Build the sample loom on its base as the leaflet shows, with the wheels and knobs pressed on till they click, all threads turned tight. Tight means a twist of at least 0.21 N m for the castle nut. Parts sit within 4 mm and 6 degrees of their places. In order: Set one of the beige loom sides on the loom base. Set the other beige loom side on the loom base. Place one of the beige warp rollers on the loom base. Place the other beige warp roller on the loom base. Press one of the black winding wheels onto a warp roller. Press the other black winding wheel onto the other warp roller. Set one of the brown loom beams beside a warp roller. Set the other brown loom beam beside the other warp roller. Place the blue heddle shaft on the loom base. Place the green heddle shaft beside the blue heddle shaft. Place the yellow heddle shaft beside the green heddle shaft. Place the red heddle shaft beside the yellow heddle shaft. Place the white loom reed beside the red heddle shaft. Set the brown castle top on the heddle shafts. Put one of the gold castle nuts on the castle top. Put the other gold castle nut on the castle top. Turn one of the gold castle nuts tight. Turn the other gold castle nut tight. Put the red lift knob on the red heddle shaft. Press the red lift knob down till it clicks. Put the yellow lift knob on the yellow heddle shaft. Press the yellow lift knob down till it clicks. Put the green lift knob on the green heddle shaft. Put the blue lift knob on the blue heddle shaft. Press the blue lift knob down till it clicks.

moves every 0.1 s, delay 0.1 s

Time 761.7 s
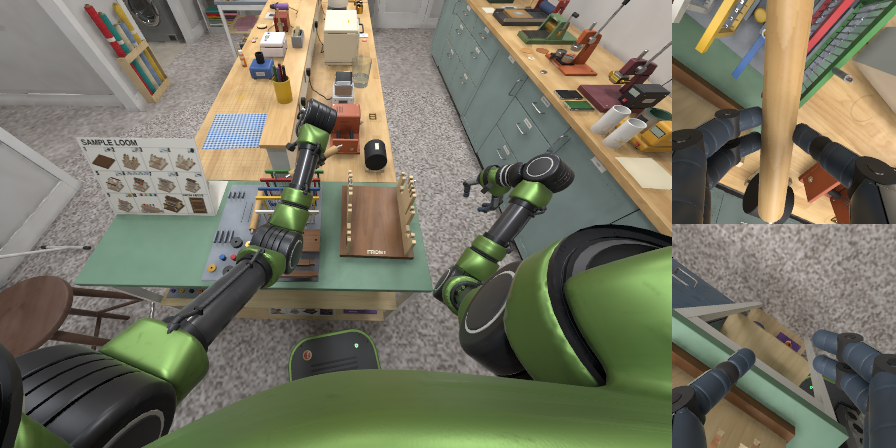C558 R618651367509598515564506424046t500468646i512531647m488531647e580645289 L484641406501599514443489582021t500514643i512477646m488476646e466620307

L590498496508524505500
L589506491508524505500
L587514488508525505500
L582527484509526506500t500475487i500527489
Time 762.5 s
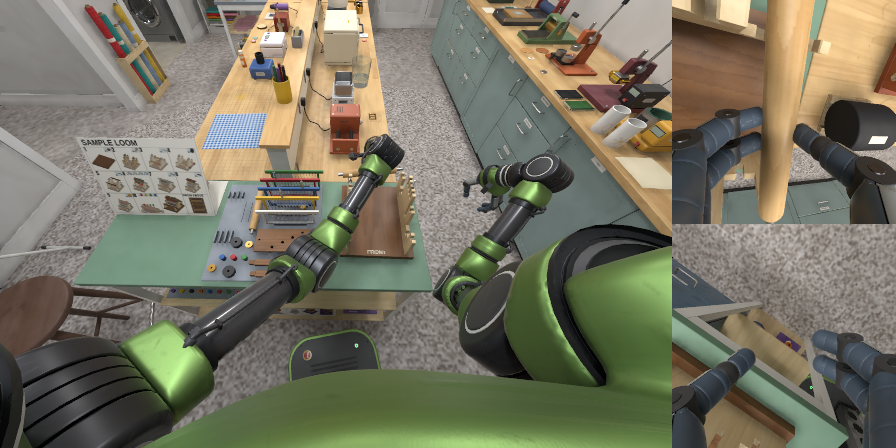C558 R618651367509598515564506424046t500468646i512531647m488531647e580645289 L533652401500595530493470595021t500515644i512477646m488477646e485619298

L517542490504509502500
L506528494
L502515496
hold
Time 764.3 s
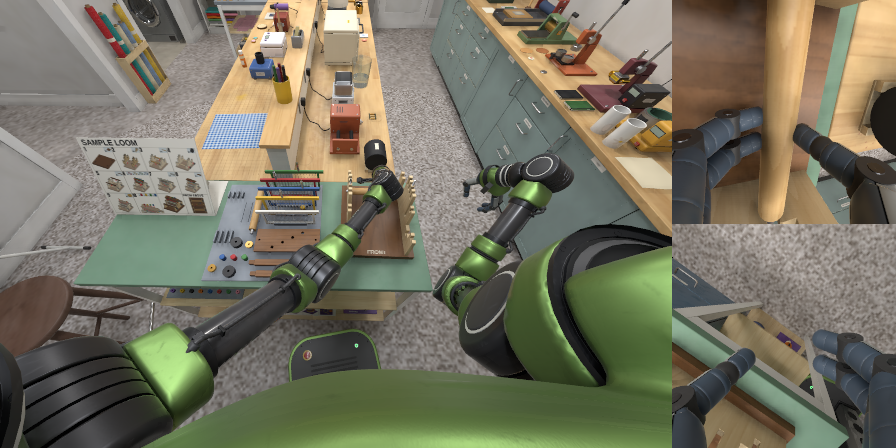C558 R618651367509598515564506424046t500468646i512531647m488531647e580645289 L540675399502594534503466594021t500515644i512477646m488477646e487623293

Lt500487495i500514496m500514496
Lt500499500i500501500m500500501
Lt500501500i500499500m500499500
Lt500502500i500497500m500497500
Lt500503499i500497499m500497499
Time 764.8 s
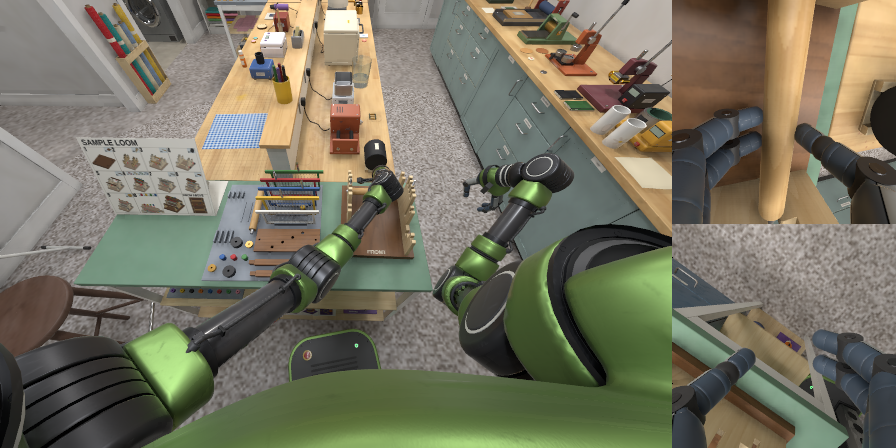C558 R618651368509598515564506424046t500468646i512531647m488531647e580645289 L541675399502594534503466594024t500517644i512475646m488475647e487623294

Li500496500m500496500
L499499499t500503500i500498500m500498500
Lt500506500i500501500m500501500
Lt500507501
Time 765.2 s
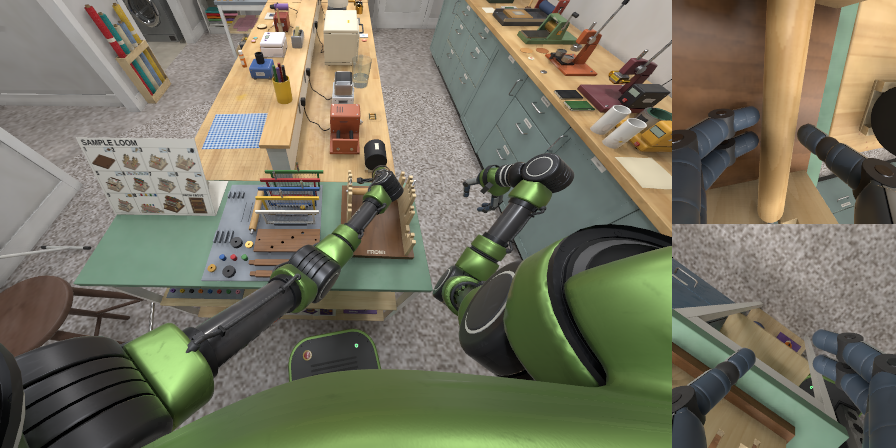C558 R618651367509598515564506424046t500468646i512531647m488531647e580645289 L540675398502594534503466594031t500520644i512472646m488472646e487623293

Lt500506501i500501500
hold
Lt500502501i500500501
Lm500500501
hold
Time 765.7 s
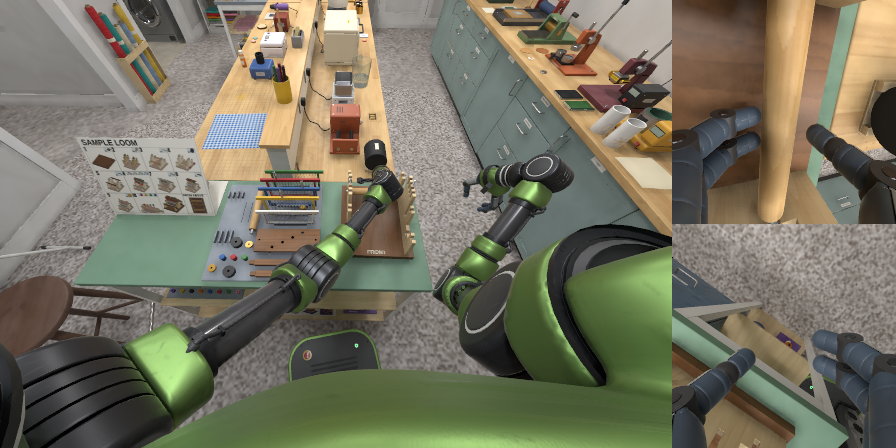C558 R618651367509598515564506424046t500468646i512531647m488531647e580645289 L540675399502594534503466594037t500527645i512473646m488473646e487623293

hold
L499487494500499499500t500498500i500502500m500502500
L498475490500496498500t500493499i500506499m500505499
L496463488499486494500t500498499i500503499m500503499
L492458488497475489500t500501500i500499500m500499500
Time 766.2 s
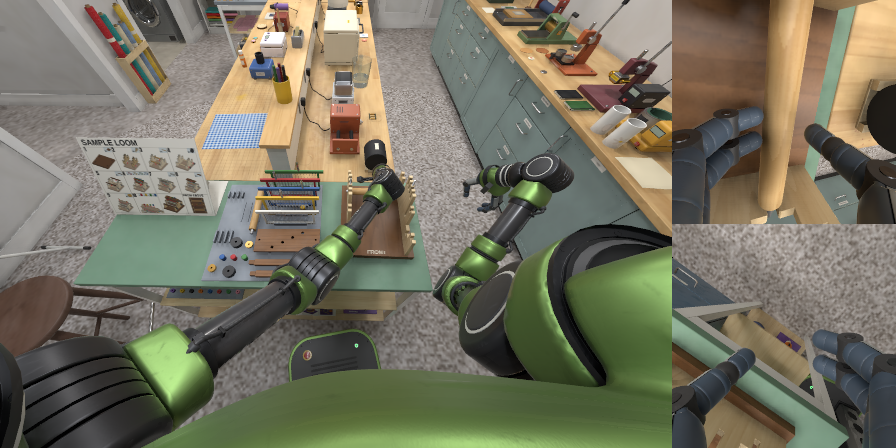C558 R618651367509598515564506424046t500468646i512531647m488531647e580645289 L540671397502594534501466594031t500524645i512476646m488476646e486624293

L486455491496465483500m500498501
L480455493496459478500t500502501
L472457496496457475500i500499500
L465460498496456472500
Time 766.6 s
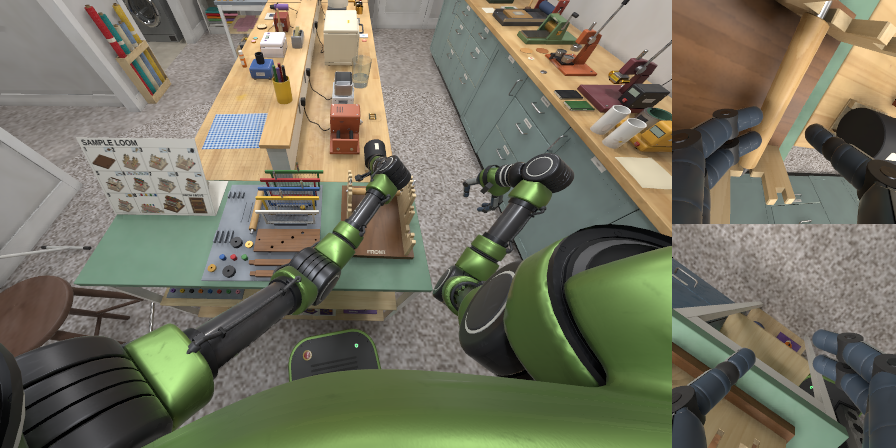C558 R618651367509598515564506424046t500468646i512531647m488531647e580645289 L537659395507594532463472589035t500526645i512474647m488474647e487624292

L459463499496457471500m500500499
L456466500496458469500
L454470500496458468500
L452473499497459467500
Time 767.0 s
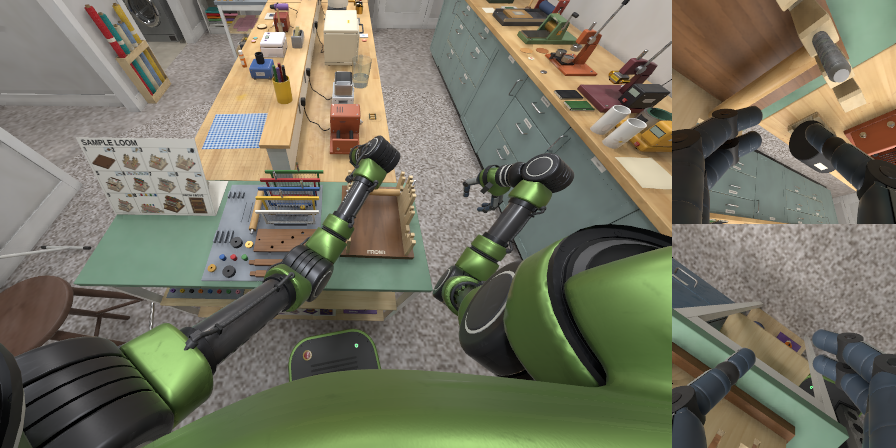C558 R618651367509598515564506424046t500468646i512531647m488531647e580645289 L525647395522591535423494563035t500527646i512474647m488474646e483625294

L450478497497459467500
L449483495497459467500
L448490493498460467500
L447497491498460467500
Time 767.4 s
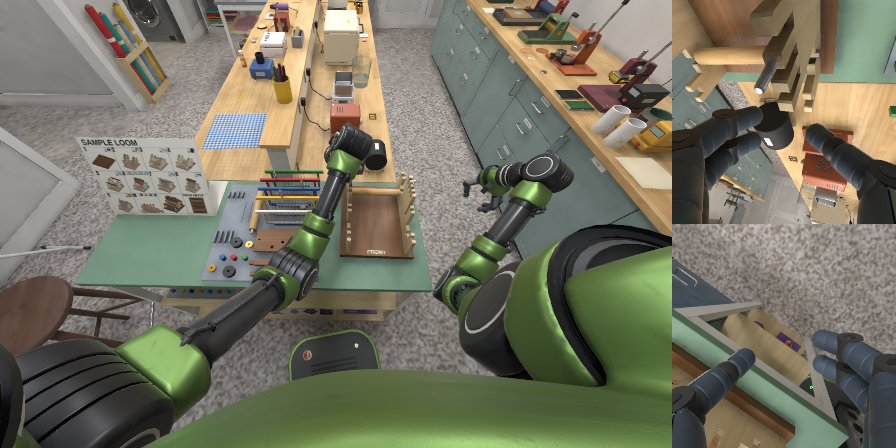C558 R618651367509598515564506424046t500468646i512531647m488531647e580645289 L511641394535582546407526525035t500527646i512474647m488474646e475628295

L446504489499460467500
L446508487499459467500
L446512486500459467500
L446514485500459467500
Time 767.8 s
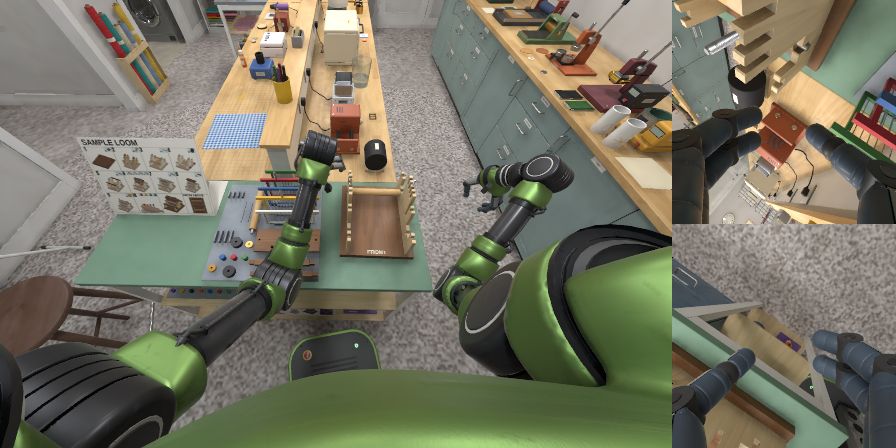C558 R618651367509598515564506424046t500468646i512531647m488531647e580645289 L498641392539571559416554491035t500527646i512474647m488474646e464636291

L446516484499460467500
L446516482498460467500
L446515481497459467500
L446514480496459468500
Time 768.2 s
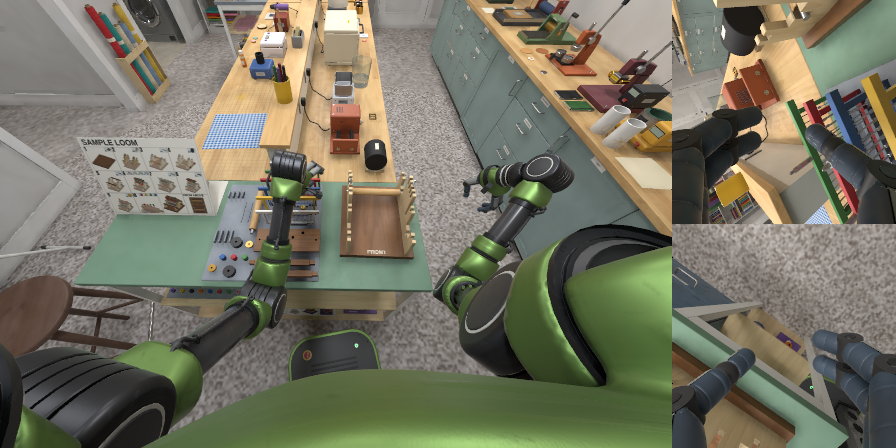C558 R618651368508598515564506424046t500468646i512531647m488531647e580645289 L479646388531557576456580459035t500527646i512474647m488474646e455644281

L447513479494459468500
L447512479493459468500
L447511479491459469500
L447511480490459469500
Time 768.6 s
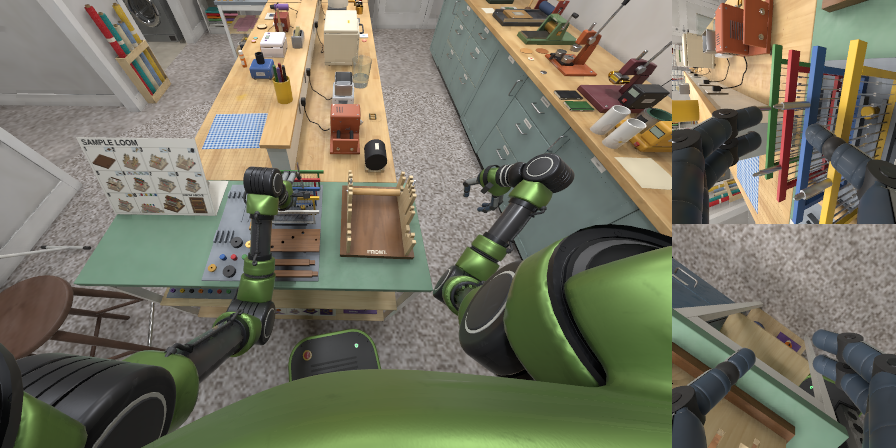C558 R618651368508598515564506424046t500468646i512531647m488531647e580645289 L463650382515554583505583445035t500527646i512474647m488474646e448649272

L448513482487459470500
L448515484486459470500
L449516488484459471500
L449517491482459472500
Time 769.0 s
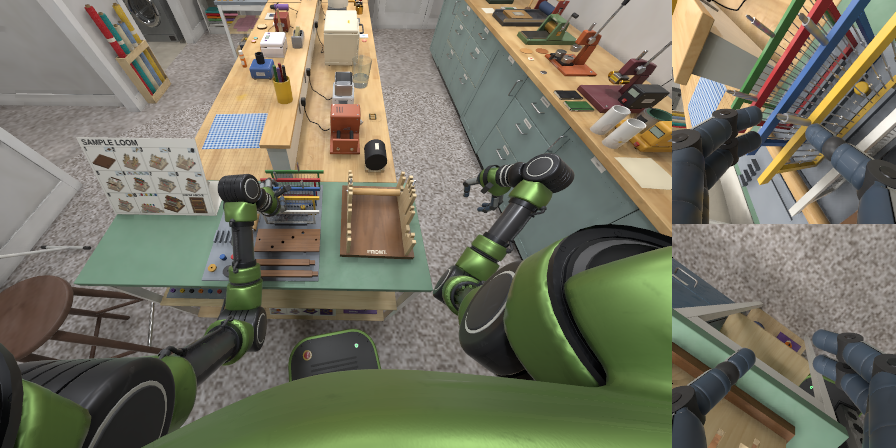C558 R618651368509598515564506424046t500468646i512531647m488531647e580645290 L449654378500561580548570447035t500527646i512474647m488474646e443651268

L449518495480460473500
L449520498477461474500
L451525502474462475500
L454529506471465476500
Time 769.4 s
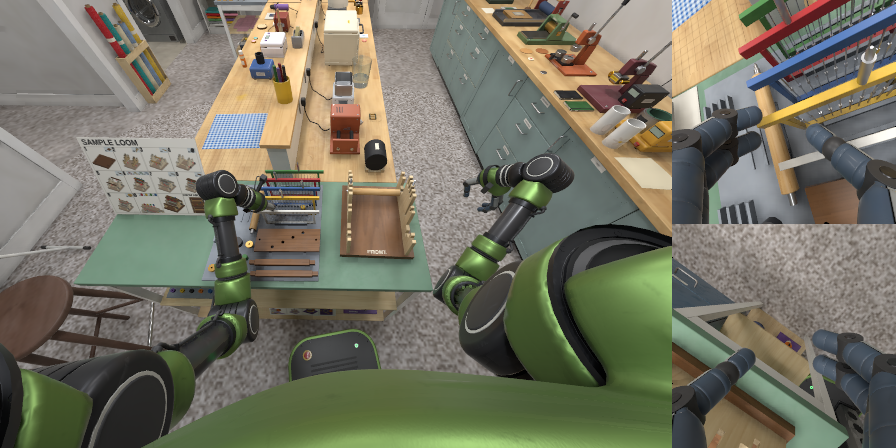C558 R618651368509598515564506424046t500468646i512531647m488531647e580645290 L432661376488579560587537468035t500527646i512474647m488474646e438649271

L462534508469469478500
L470536509470474480500
L481535507476481484500
L490531504484487489500
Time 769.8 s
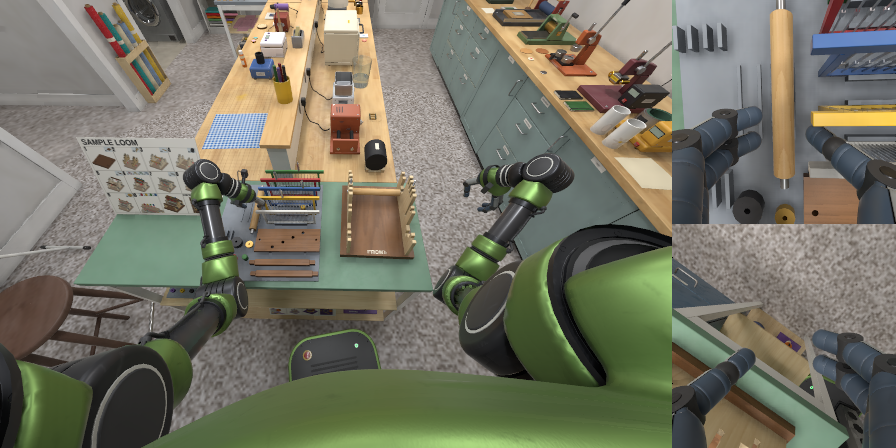C558 R618651368509598515564506424046t500468646i512531647m488531647e580645289 L421670377493594532599511489035t500527646i512474647m488474646e431643282

L496521501491493493500
L499512499
hold
hold
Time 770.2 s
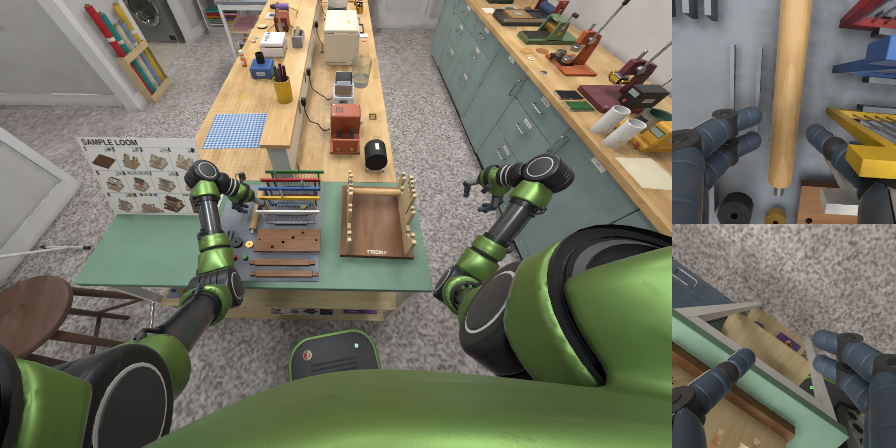C558 R618651367509598515564506424046t500468646i512531647m488531647e580645289 L419678378500598517600500499035t500527646i512474647m488474646e428639287

hold
hold
L501503499500500505500
L502506499500500508500
L503511499500500510500
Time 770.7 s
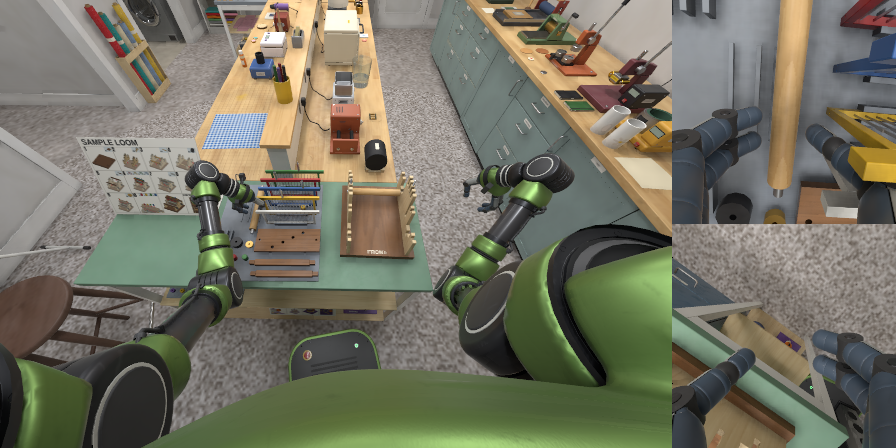C558 R618651367509598515564506424046t500468646i512531647m488531647e580645289 L419679378500599517600500500035t500527646i512474647m488474646e428639287

L503515499500500508500
L502519499500500506500
L501520499
L500515499
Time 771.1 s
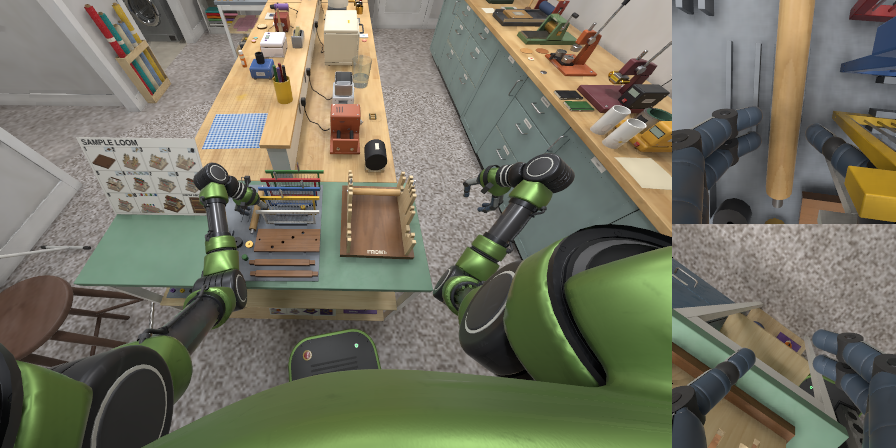C558 R618651367509598515564506424046t500468646i512531647m488531647e580645289 L420683378491598517600509500035t500527646i512474647m488474646e430640286

hold
hold
Lt500496500i500504500m500503500
Lt500495500i500505500m500504500
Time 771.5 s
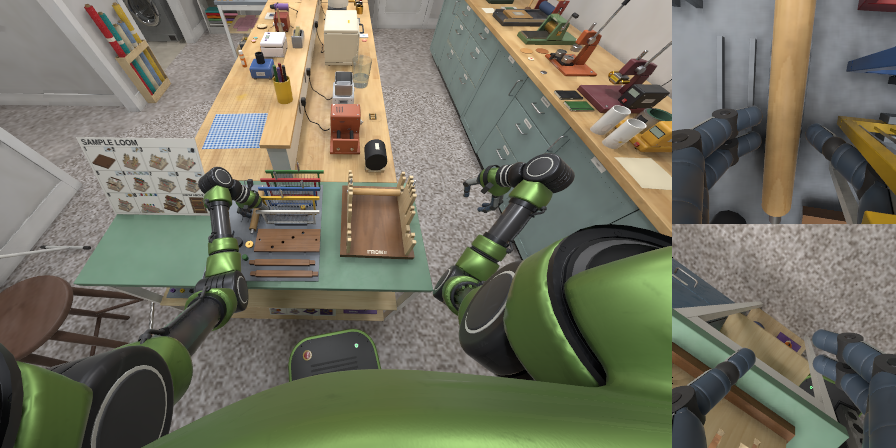C558 R618651367509598515564506424046t500468646i512531647m488531647e580645289 L420687378489598517599511499035t500527646i512474647m488474646e431641286

Lt500495500m500504500
Lt500495500i500505500m500504500
Lt500495500i500505500m500504500
Lt500499500i500500499m500501500
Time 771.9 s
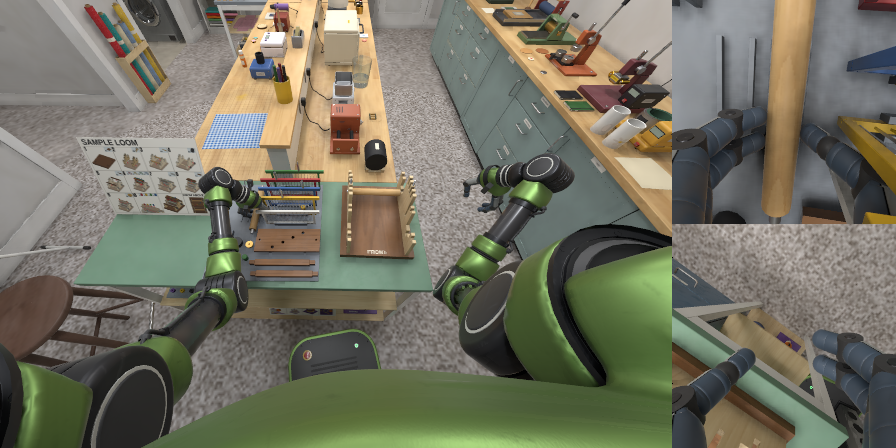C558 R618651367509598515564506424046t500468646i512531647m488531647e580645289 L420687378489598517599511500026t500521646i512479647m488478646e431641286

Lt500488495i500509497m500508497
Lt500476488i500519492m500518493
Lt500468482i500526489m500525489
Li500526489
Lt500472485i500527489
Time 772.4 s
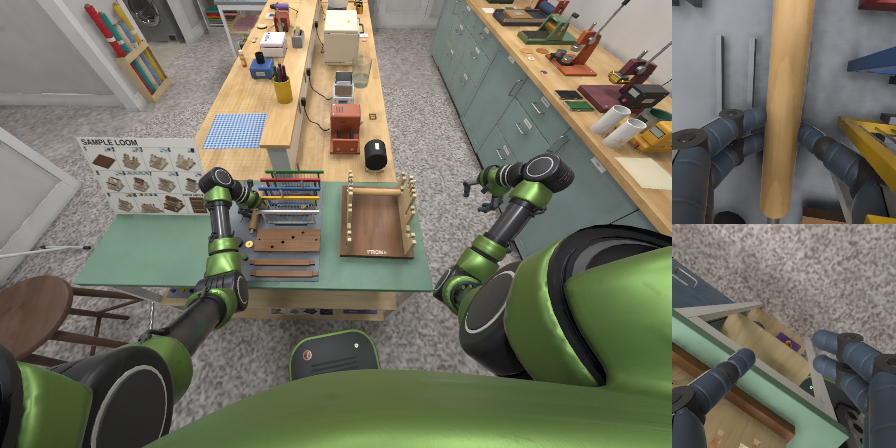C558 R618651367509598515564506424046t500468646i512531647m488531647e580645289 L420687378489598517599511500022t500518644i512479646m488479646e431641286

Lm500526489
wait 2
L499484497502499500500
L498467495504499499500
L497445490509498499500
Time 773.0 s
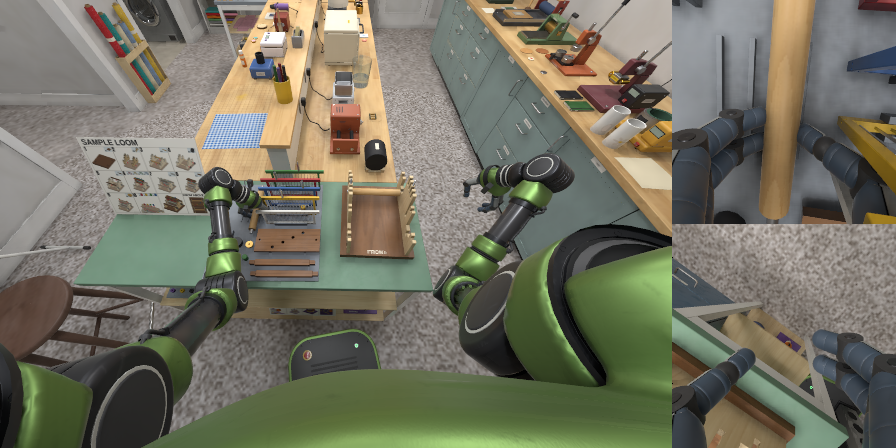C558 R618651367509598515564506424046t500468646i512531647m488531647e580645289 L420687378489598517599511500021t500517644i512479646m488479646e431641285

L500430485514499499500
L513424480518501499500
L531427477520505499500
L552440475519511500500
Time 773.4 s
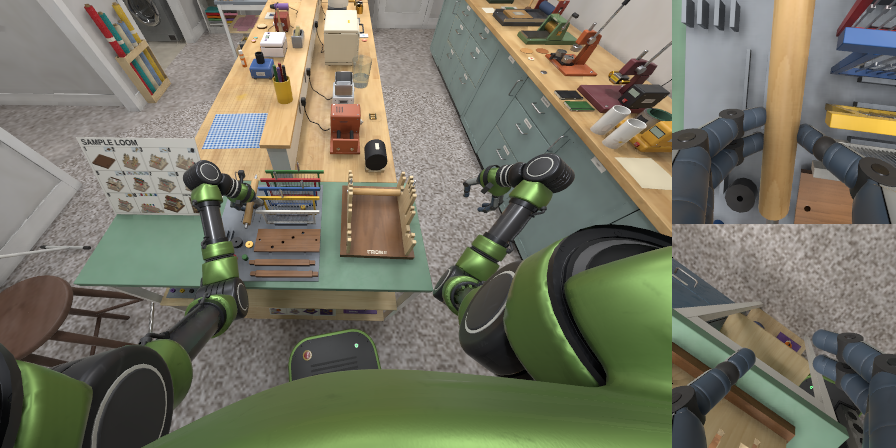C558 R618651367509598515564506424046t500468646i512531647m488531647e581645289 L420668375490595529599510502021t500517644i512479646m488479646e431644281

L569456474517516501500
R500499499 L581471473515521503500
L586481472514524504500
L588488472513526506500
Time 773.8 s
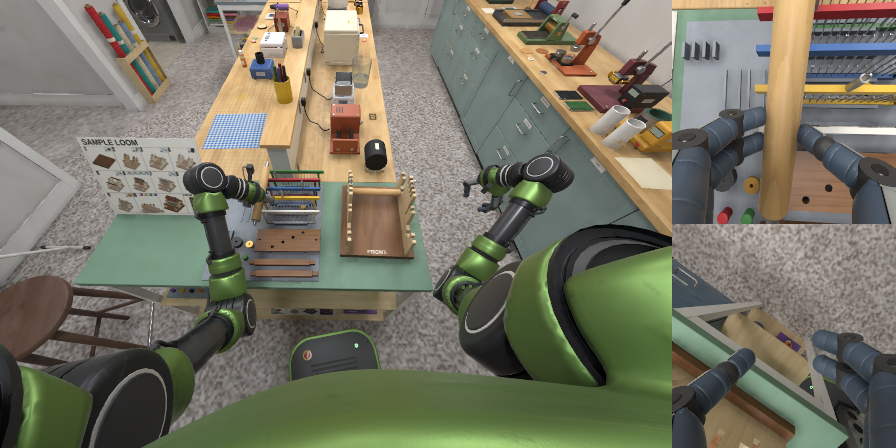C558 R618651368509598515564506424046t500468646i512531647m488531647e580645289 L438652368494588547599511491021t500517644i512479646m488479646e437649273

L589493472513528508500
L589496472513530510500
L589498472514532511500
L589499472514534513500
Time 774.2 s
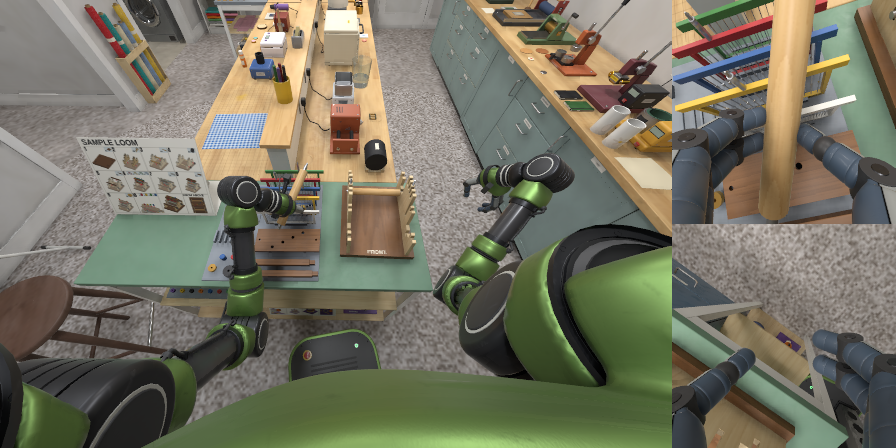C558 R618651368509598515564506424046t500468646i512531647m488531647e580645290 L466649361503580559591522466021t500517644i512479646m488479646e445652264

L589502473515535515500
L589506475516537519500t500473487i500527488
L589510478517537522500
L588515483517538526500
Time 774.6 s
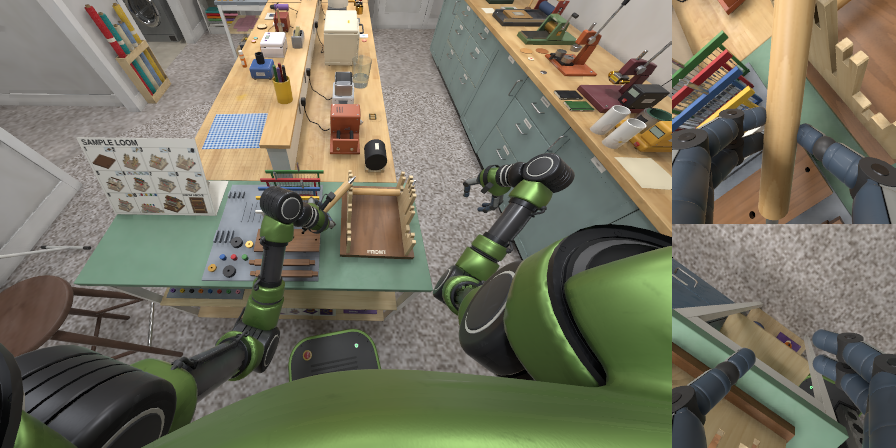C558 R618651368509598515564506424046t500468646i512531647m488531647e580645290 L493650354513572568569543442021t500517644i512479646m488479646e452653259

L585519488517538529500
L577526492515534531500
L565533494512529530500
L546536494509520524500
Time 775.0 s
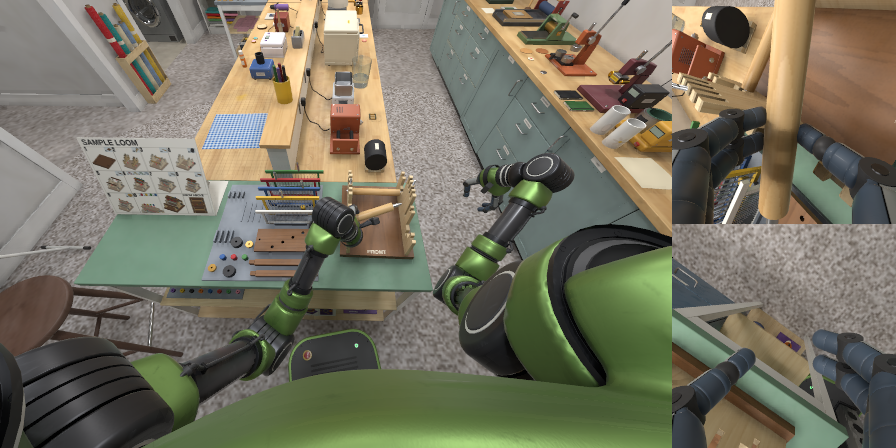C558 R618651368509598515564506424046t500468646i512531647m488531647e580645290 L517654350521565573533566432021t500517644i512479646m488479646e460652260

L527534495506513517500
L513524496
hold
hold
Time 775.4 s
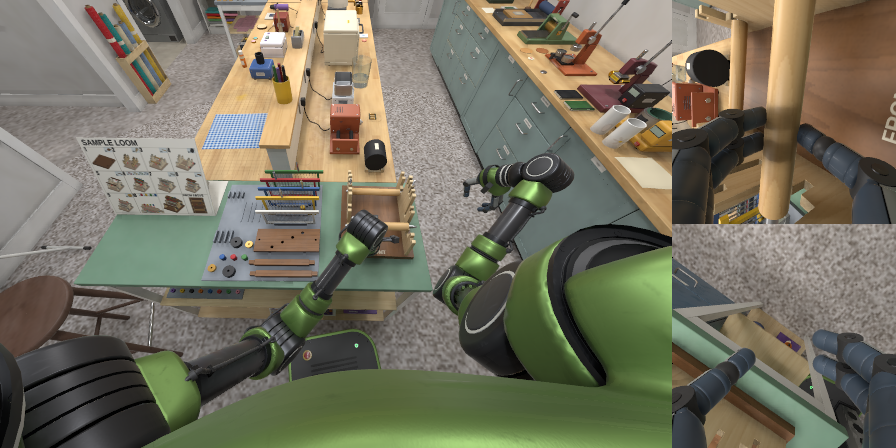C558 R618651368509598515564506424046t500468646i512531647m488531647e580645290 L531666349520563575499577436021t500517644i512479646m488479646e466650260

hold
hold
hold
L497501498500501498500
L495503499500502496500
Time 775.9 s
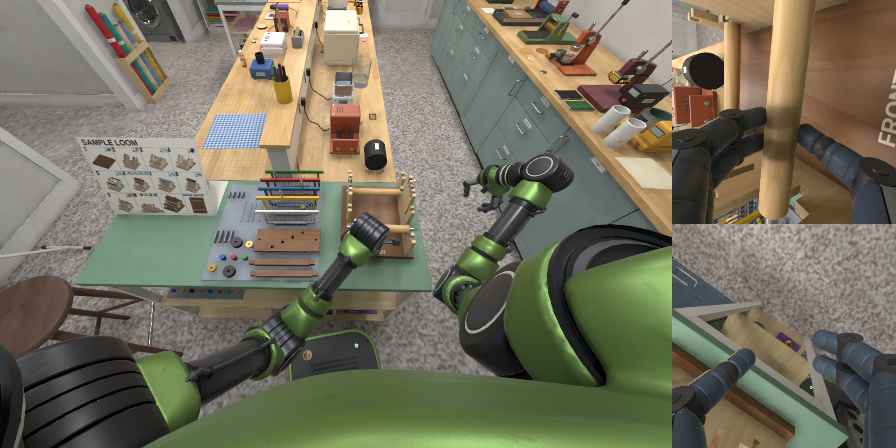C558 R618651368509598515564506424046t500468646i512531647m488531647e580645290 L532667349520563575497577436021t500517644i512479646m488479646e466650260

L495510499
L496517499500501497500
L498522499
L499523498500500499500
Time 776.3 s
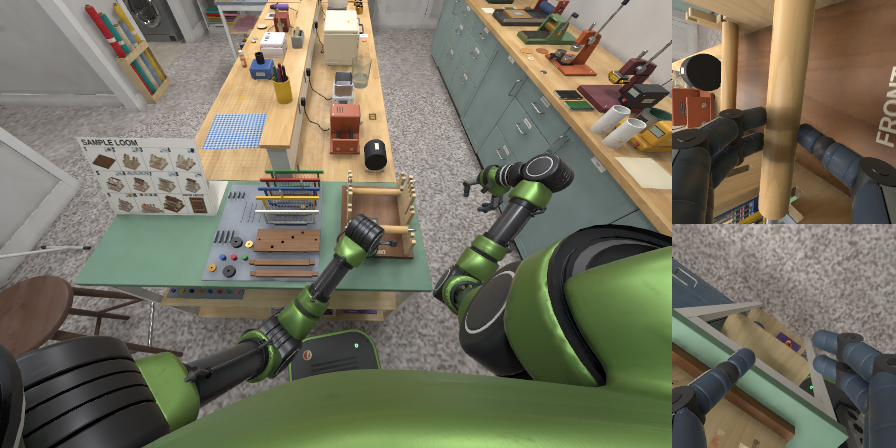C558 R618651368509598515564506424046t500468646i512531647m488531647e580645290 L531670349524563574499577436021t500517644i512479646m488479646e464651259

L499519498t500474488m500528488
L498513497
Lt500478490i500530487m500531487
Lt500475486i500528489m500529489
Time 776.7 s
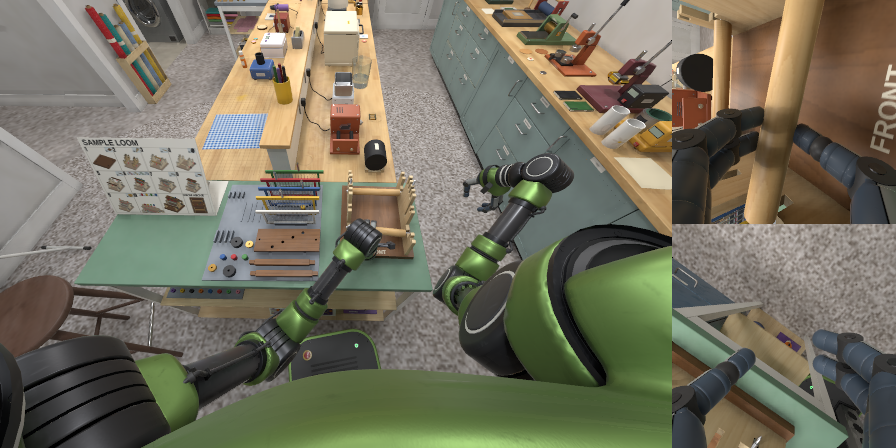C558 R618650368509598516564506424046t500468646i512531647m488531647e580645290 L531673350524561575499578437021t500514643i512477646m488475646e463652258

hold
hold
L498505499
L498502499
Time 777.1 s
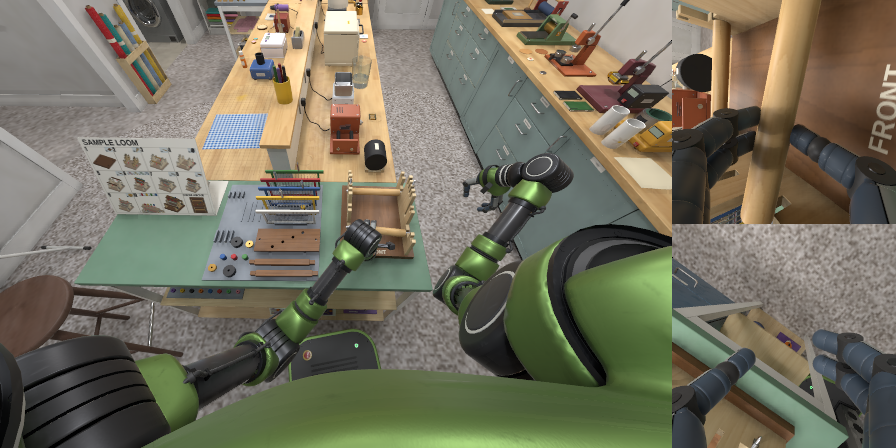C558 R618651368509598515564506424046t500468646i512531647m488531647e580645290 L531674350525561575499578437020t500512641i512475647m488474647e462652258

hold
L498502499
hold
hold
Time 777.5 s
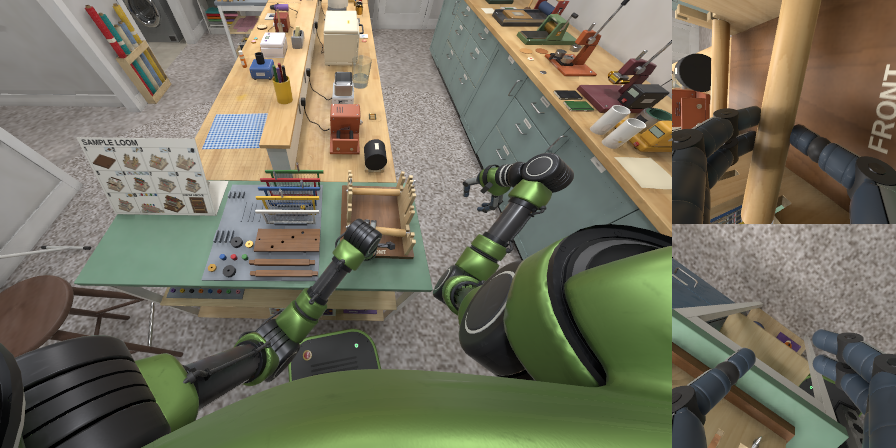C558 R618651368509598515564506424046t500468646i512531647m488531647e580645290 L531674349525562575499577436020t500512641i512475647m488474647e462652258

L499502499499500500500
L500502500499501500500
hold
hold
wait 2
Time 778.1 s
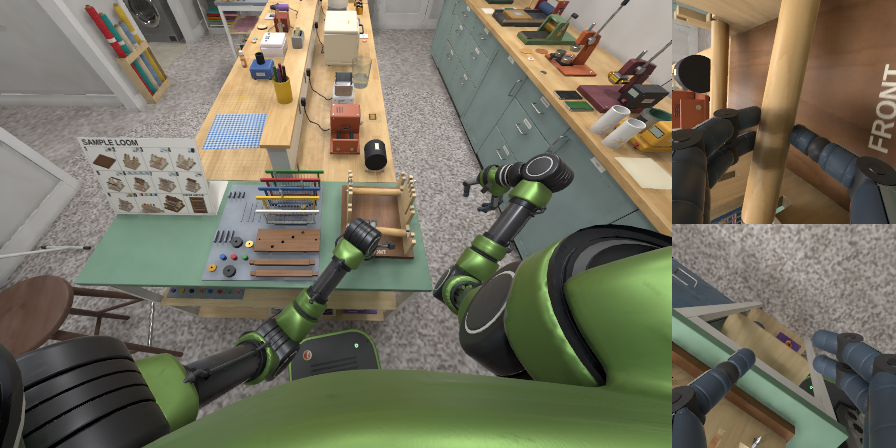C558 R618650368509598515564506424046t500468646i512531647m488531647e580645290 L531674349525562574499577436020t500512641i512475647m488474647e463652258

L499502501500501500500
L499502502
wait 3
L500502499499498500500
L500502496499496500500
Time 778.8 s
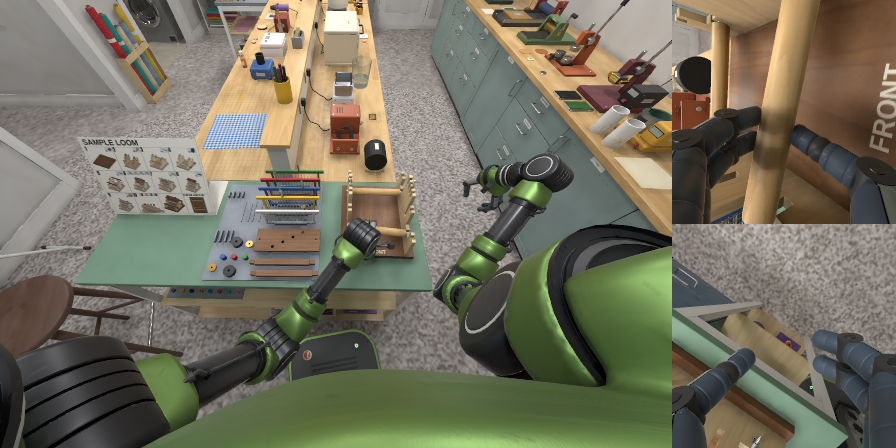C558 R618650368509598515564506424046t500468646i512531647m488531647e580645290 L531674350526562574498577436020t500512641i512475647m488474647e463652258

hold
hold
hold
Li500528489m500528489
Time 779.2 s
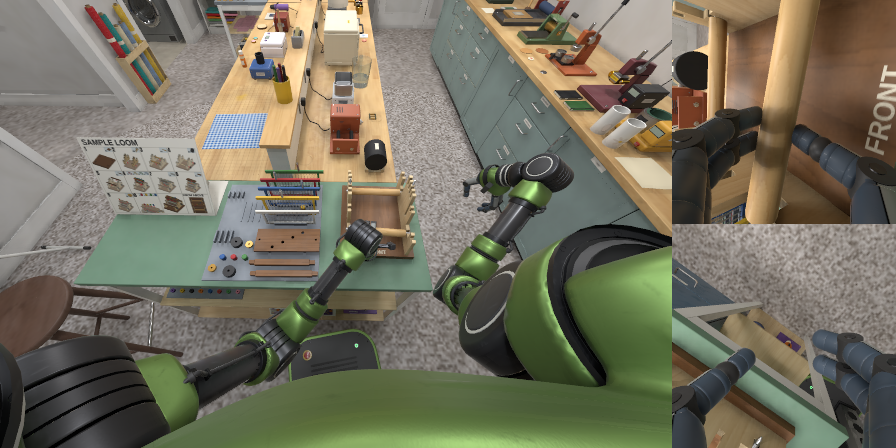C558 R618651368509598515564506424046t500468646i512531647m488531647e580645290 L531674349524562574500577436021t500513642i512476647m488475647e463652257

hold
hold
L499503499
L499506500
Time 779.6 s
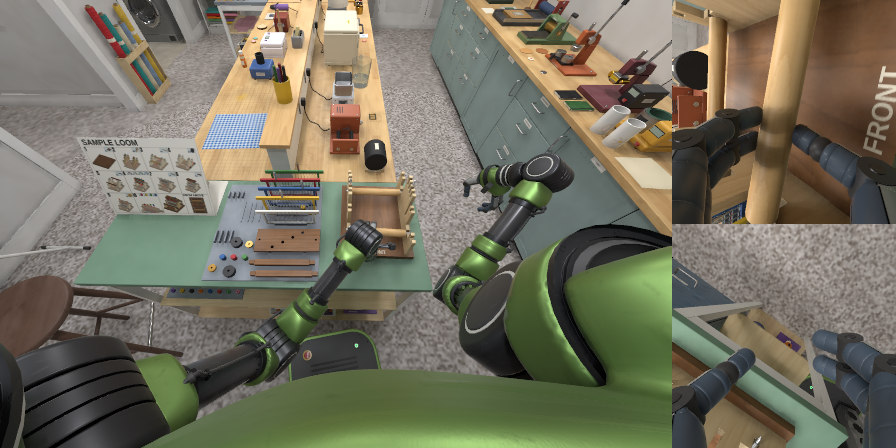C558 R618650368509598515564506424046t500468646i512531647m488531647e580645290 L531674349523563574500577436021t500513642i512476647m488475647e463652257

L499506500
hold
L499503498
hold
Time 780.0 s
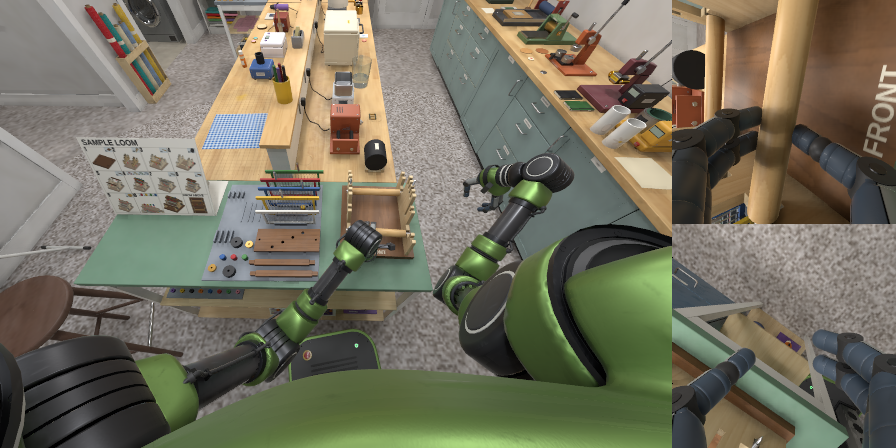C558 R618651368509598515564506424046t500468646i512531647m488531647e580645290 L531676349524562574501577436021t500513642i512476647m488475647e462652257

hold
L499502498500500499500
L499503498500500498500
L499505498500500497500
L499505498500500496500
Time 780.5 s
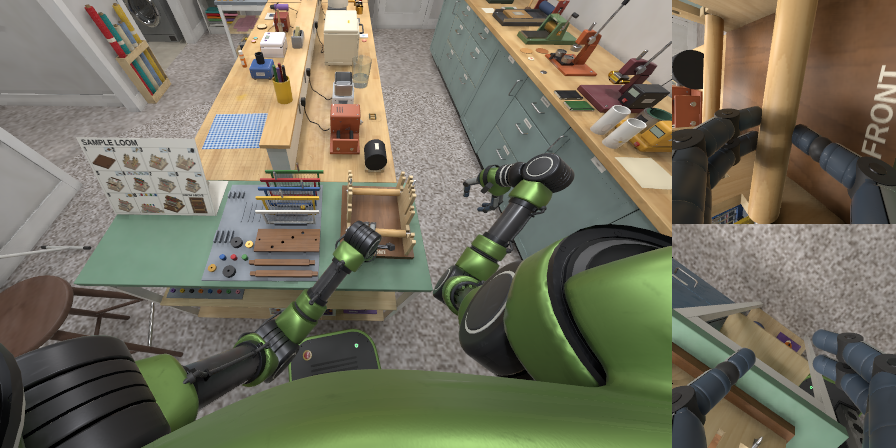C558 R618651368509598515564506424046t500468646i512531647m488531647e580645290 L531676349524562574501577436021t500513642i512476647m488475647e462652257

hold
hold
hold
Lt500475486
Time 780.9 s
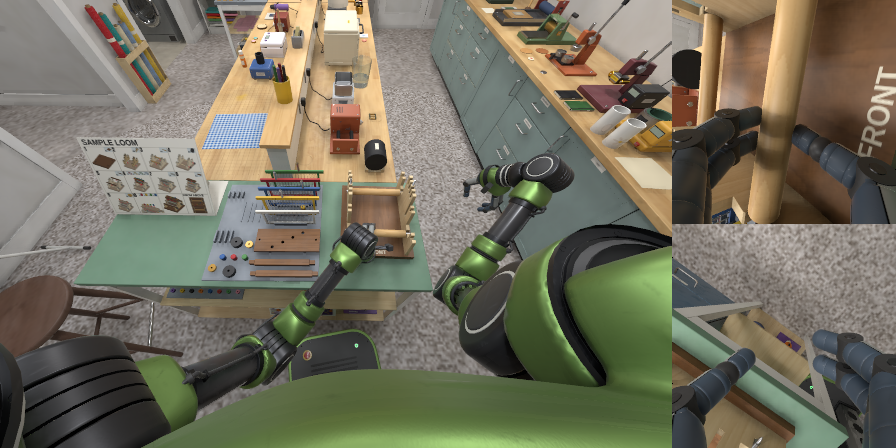C558 R618651368509598515564506424046t500468646i512531647m488531647e580645290 L531678349527561574505576436021t500513642i512476647m488475647e461653256

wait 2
Lt500487494i500515496m500515496
Lt500501500i500501500m500501500
L499500499t500502500i500499500m500499500
Lt500502500i500498500m500498499
Lt500503500i500497500m500497499
Lt500503500
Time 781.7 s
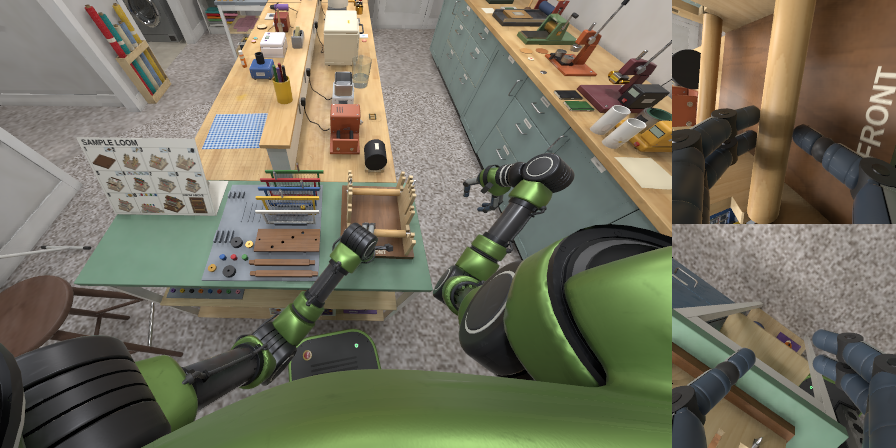C558 R618651368509598515564506424046t500468646i512531647m488531647e580645290 L531678349527561574504576435026t500516642i512473647m488472647e461653256

Li500498500m500498500
Lt500504501i500500499m500499500
Lt500506502i500501500m500502500
Lt500507503i500502500
Lt500506502
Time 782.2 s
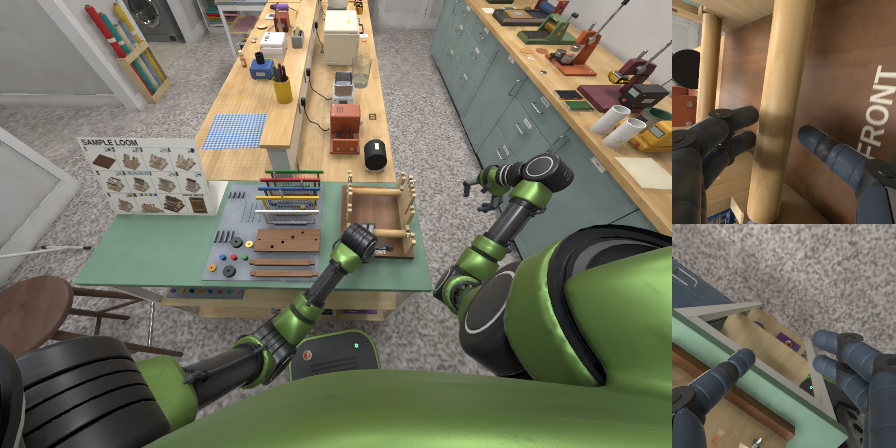C558 R618651368509598515564506424046t500468646i512531647m488531647e580645290 L531678349526561574504576435032t500520643i512471647m488470647e461653256

hold
hold
R485498495500498500500t500503500i500498500m500498500 L496490490
R469497490500495501500t500507498i500495499m500495499 L491479484501501502500
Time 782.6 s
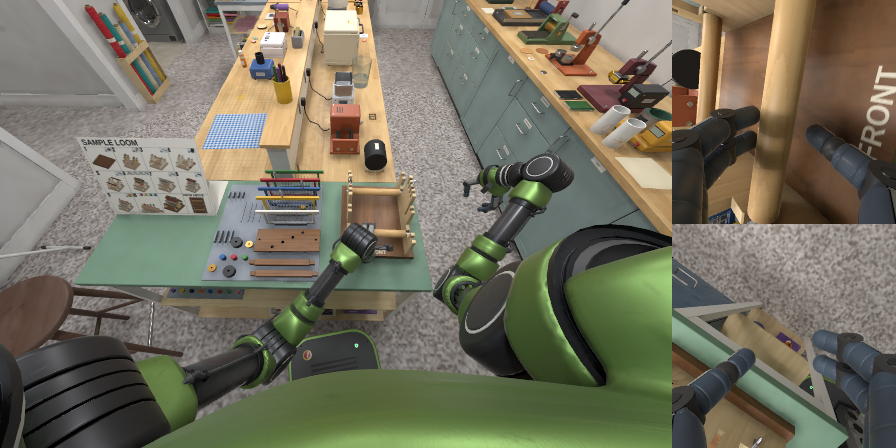C558 R618651368509598515564506424046t500468646i512531647m488531647e580645290 L531678349526561574504576436037t500526645i512473647m488472647e461653256

R447496484501492501500t500503500i500498500m500498500 L484461488505504506500
R431495479501489502500t500499500i500501500m500501500 L478445499509506511500t500501501
R419495476502487502500 L470434513514508514500
R414495475501486503500i500501500m500501500 L462430522518509515500
